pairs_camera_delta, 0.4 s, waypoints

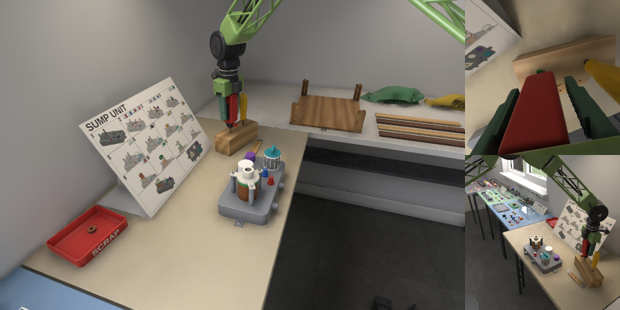R -10 -146 989, 2 85 53, 60 -44 67, 62. Camera 546, -2 -85 -53

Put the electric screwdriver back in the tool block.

position x=-1 y=-79 z=-55 rotation rx=+0.1 ry=-0.1 rz=+0.1
